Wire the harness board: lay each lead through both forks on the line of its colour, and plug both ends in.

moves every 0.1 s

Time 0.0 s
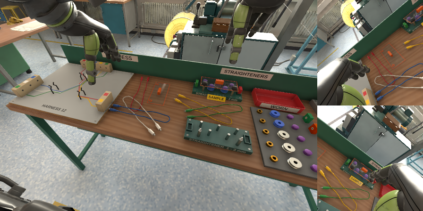C544 R545534341500600499530501595096t515488623i521606624m504606625r487607622l472604602e597511276 L466544337499600500471500404096t515512623i521394624m504394625r487393622l472396602e392499275 E517545

R501499498 L501499498
B501501500
B502505501
B504511502
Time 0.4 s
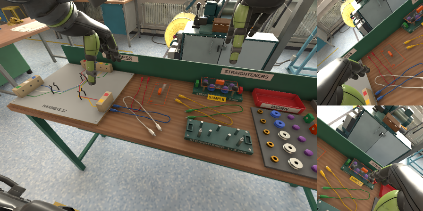C544 R545534341500600499530501595096t515488623i521606624m504606625r487607622l472604602e596511276 L466544337499600500471500404096t515512623i521394624m504394625r487393622l472396602e391499275 E517545

B506517503
B508522503
B509528504
B511533505
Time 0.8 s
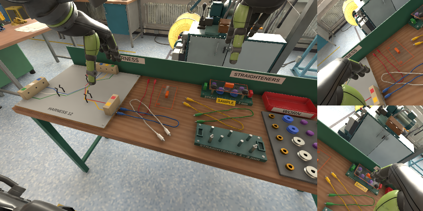C544 R545534341500600499530501595096t515488623i521606624m504606625r487607622l472604602e598512275 L466544337499600500471500404096t515512623i521394624m504394625r487393622l472396602e393499274 E517545

L498499500 B513537506
B515541506
B516544507
B517549508
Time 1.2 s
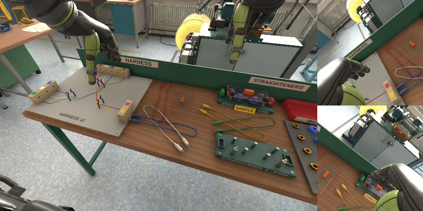C544 R545534341500600499530501595096t515488623i521606624m504606625r487607622l472604602e599512274 L466544337499600500471500404096t515512623i521394624m504394625r487393622l472396602e394499274 E517545

B518552508
B519555508
B520558509
B520560510
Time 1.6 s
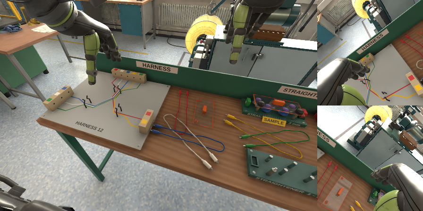C544 R545534341500600499530501595096t515488623i521606624m504606625r487607622l472604602e600511274 L466544337499600500471500404096t515512623i521394624m504394625r487393622l472396602e395499273 E517545

B521562510
B522562509
B522563509
B522564510
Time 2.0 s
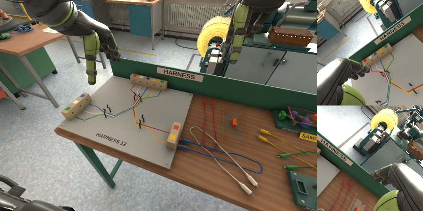C544 R545534341500600499530501595096t515488623i521606624m504606625r487607622l472604602e597511276 L466544337499600500471500404096t515512623i521394624m504394625r487393622l472396602e392499275 E517545

B522563510
B521562510
B521561510
B521559509
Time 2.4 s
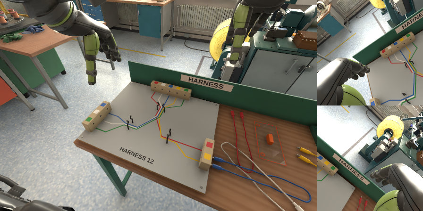C544 R546534341500600499530501595096t515488623i521606624m504606625r487607622l472604602e600511273 L466544337499600500471500404096t515512623i521394624m504394625r487393622l472396602e395499273 E517545

B520558509
B519555509
B518552508
B517548507
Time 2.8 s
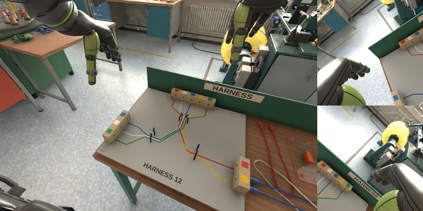C544 R546534341500600499530501595096t515488623i521606624m504606625r487607622l472604602e600511274 L466544337499600500471500404096t515512623i521394624m504394625r487393622l472396602e395498273 E517545

B515545507
B514540507
B513536506
B511531505
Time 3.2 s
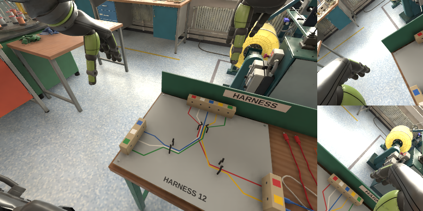C544 R546534341500600499530501595096t515488623i521606624m504606625r487607622l472604602e599511274 L466544337499600500471500404096t515512623i521394624m504394625r487393622l472396602e394498273 E517545

B509526504
B507521503
B506516502
B504511501
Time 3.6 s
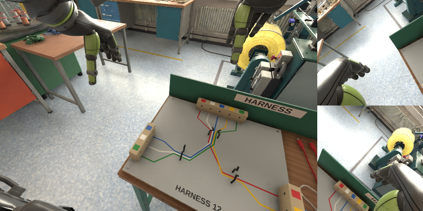C544 R546534341500600499530501595096t515488623i521606624m504606625r487607622l472604602e598512275 L466544337499600500471500404096t515512623i521394624m504394625r487393622l472396602e393498274 E517545

hold
hold
hold
hold
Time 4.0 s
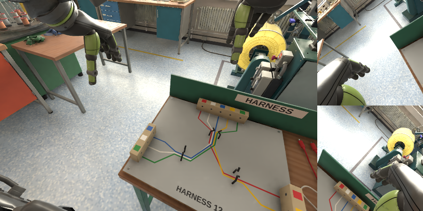C544 R546534341500600499530501595096t515488623i521606624m504606625r487607622l472604602e597512276 L466544337499600500471500404096t515512623i521394624m504394625r487393622l472396602e392498275 E517545

R499499500
hold
hold
hold
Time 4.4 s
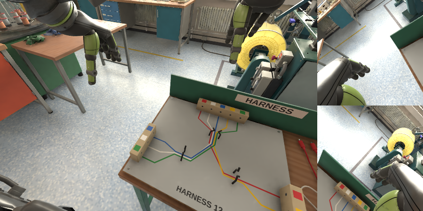C544 R545534341500600499530501595096t515488623i521606624m504606625r487607622l472604602e597511276 L466544337499600500471500404096t515512623i521394624m504394625r487393622l472396602e392499275 E517545

hold
hold
E488504
E462512
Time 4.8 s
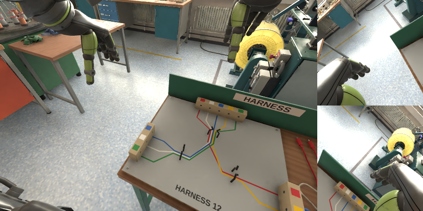C545 R543534343500600499527501596096t515488623i521606624m504606625r487607622l472604602e596511279 L463544336499600500474500404096t515512623i521394624m504394625r487393622l472396602e391498272 E515545

E428522
E399530
E384535
E389534
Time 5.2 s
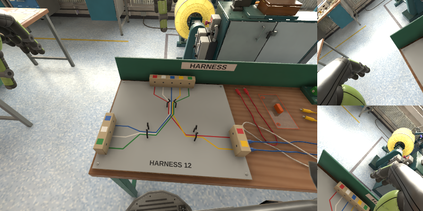C552 R494532353501600499486501599096t515488623i521606624m504606625r487607622l472604602e569509316 L424542315500600499515500401096t515512623i521394624m504394625r487393622l472396602e384497226 E491552

L501499499 E412527
R501499499 E447516
hold
hold
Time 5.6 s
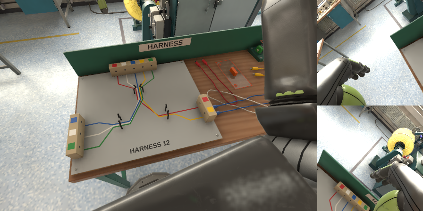C556 R467531349501600499462501593096t515488623i521606624m504606625r487607622l472604602e547508332 L408541296500600499538500408096t515512623i521394624m504394625r487393622l472396602e390496200 E477557

hold
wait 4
Ri499500500m500491500r500498500
Ri497500500m500470494r500475500l501490505
Ri495500500m501447474r501445484l504460505
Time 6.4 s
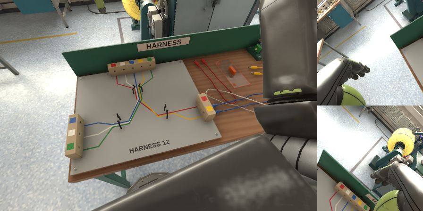C556 R466531349501600499462501593096t515488623i520606624m504594625r487600622l472603603e547508332 L407541295500600499539500408096t515512623i521394624m504394625r487393622l472396602e390496200 E477557

Ri495500500m502449453r502441459l507438484
Rm502469457r503461446l506448457
Rr502487462l503475456
Rm501499492l500497475
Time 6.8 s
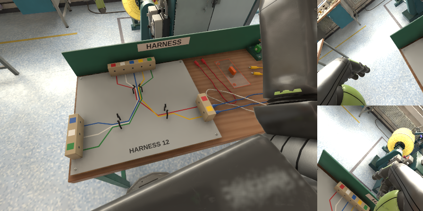C556 R466531349501600499462501593072t515488623i515605624m506544577r490540571l479538570e547508332 L407541295500600499539500408096t515512623i521394624m504394625r487393622l472396602e390496200 E477557

Rr500500495l500500493
Rm500500499l501500498
Rl501500498
hold
Rl500500498
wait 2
Rl500500499
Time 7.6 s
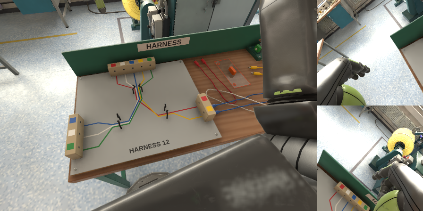C556 R466531349501600499462501593072t515488623i515605624m506544574r490540566l479539561e547508332 L407541295500600499539500408096t515512623i521394624m504394625r487393622l472396602e390496200 E477557

hold
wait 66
R506504502500503500500t500508502i500486502 L498500498501501499500
R512510505500507501500t500512501i500483498 L493501497502503497500
R520518509500513502500t500511501i500485496 L486503494502506495500
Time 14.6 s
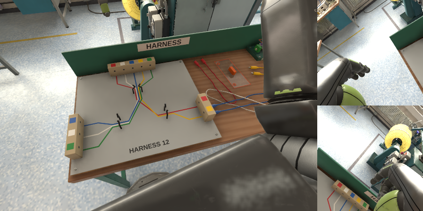C556 R469534351500600500469500595055t515497625i515590624m506544574r490540566l479539560e549509332 L405542295503600501536500407096t515512623i521394624m504394625r487393622l472396602e388499199 E477557

R528526513499518502500t500510498i500487485 L479505492503509493500
R535534518499523503500t500510493i501488485 L474507491504512491500
R540539520500526503500t500512486i501490488 L470508490504513489500
R542541521500527503500t500511484i501490495e527512501 L469508489504513489500
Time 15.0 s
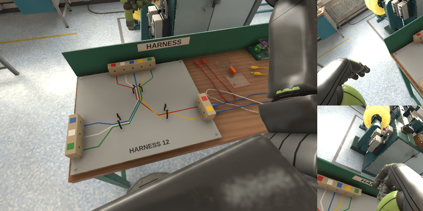C556 R484550359495600500504500600033t516511615i516576608m506544574r490540566l479539560e559516335 L393545291519598505519501402096t515512623i521394624m504394625r487393622l472396602e377521193 E477557

R541540520500527503500t501511488i501490499e525507498 L470508490504513489500
R542539520501528503500t501512494i500495500 L469509490503514489500
R542540521501528503500t501510498i500495500 L469509489501514488500
R541541521501527503500t500505500i500498500 L469509490500514488500
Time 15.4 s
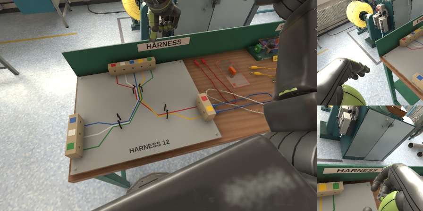C556 R502568368491600504545501589016t517524606i517567608m506543574r490540566l479539560e570522335 L379548287538593503499504400096t515512623i521394624m504394625r487393622l472396602e373537194 E477557

R541540520502527502500t500506498i501491496m500500498r500500498l500501498 L469508490501513489500
R541540520502527502500t500501500i500498500m500501500r500500501l500501500 L468508489501513489500
R541540520502527503500t501502500m500500501r500500501 L468508488500513489500
R540540519502527502500t501501501i500502502m500500501 L472506490499512490500
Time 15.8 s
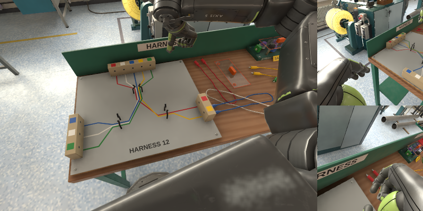C556 R518584376490599510573501568012t517527606i518564607m506544574r490540566l478539560e577532335 L367552283552586495482505402096t515512623i521394624m504394625r487393622l472396602e373530199 E477557

R540541520502527501500t501508497i501492497m500500499r500500498l501500499 L477504492499510492500e496487530
R541541520503527501500t500501500i500501500m499500500r499500500l501500500 L483503495500508494500e496495527
R540540519503527501500m500500501r500500501 L490502496500505496500e497498519
R535536517503524501500i499505502m500500501r500500501 Le499499508
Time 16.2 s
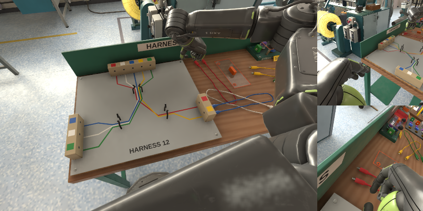C556 R537604386495598517596500528009t517530606i518564607m506544574r490540566l479539560e580541335 L359553280559580488470507405096t515512623i521394624m504394625r487393622l472396602e372526209 E477557

R530531514503520501500 L501499498
R522521510502514501500
R514512506501509500500
R506505503501504500500
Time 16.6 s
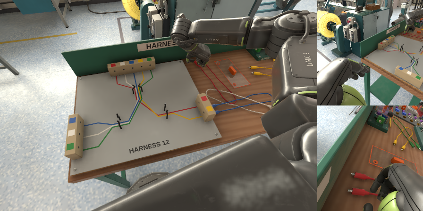C556 R545612390498598520600500510011t517529606i517565608m506544574r490540566l479539560e580546335 L359553280559580488470507405096t515512623i521394624m504394625r487393622l472396602e371526209 E477557

hold
R501499499500500500500
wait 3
L502498499
R501498499 L503497499
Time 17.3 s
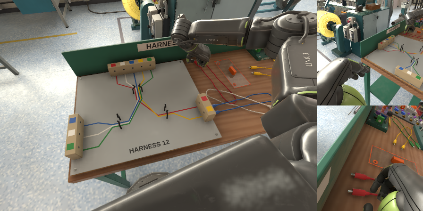C556 R545613390498598521600500509011t517529606i517565608m506544574r490540566l479539560e580547335 L359553280559580487470507405096t515512623i521394624m504394625r487393622l472396602e371526209 E477557

hold
hold
hold
R504504503499500500500
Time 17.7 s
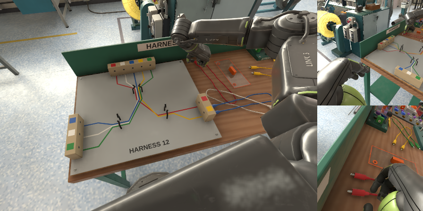C556 R545612390498598521600500509011t517529606i517565608m506544574r490540566l479539560e580546335 L359553280559580487470507405096t515512623i521394624m504394625r487393622l472396602e372526209 E477557

R506509506
R507514508498500500500
R506516508498500500500
R504514505
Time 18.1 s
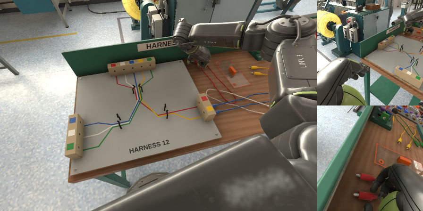C556 R548619393499598518600500509011t517529606i517565608m506544574r490540566l479539560e578549336 L359553280559580487470507405096t515512623i521394624m504394625r487393622l472396602e371526209 E477557

R502509502
R501503500500500500500
hold
hold
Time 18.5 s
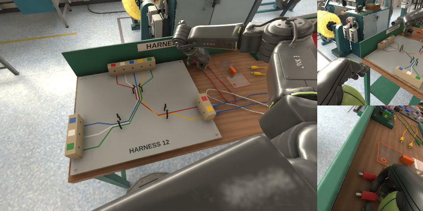C556 R548621394499598518600500509011t517529606i517565608m506544574r490540566l479539560e577550336 L359553280559580487470507405096t515512623i521394624m504394625r487393622l472396602e372526209 E477557

hold
hold
hold
Rt500505500i500495500
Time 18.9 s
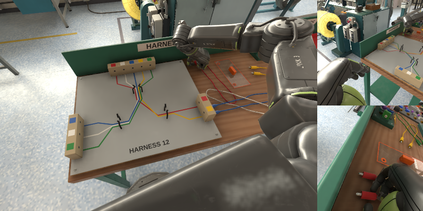C556 R548621394499598518600500509010t517529606i517565608m506544574r490540566l479539560e577550336 L359553280559580487470507405096t515512623i521394624m504394625r487393622l472396602e372526209 E477557

hold
hold
Ri500495500
Rt500501500i501495500
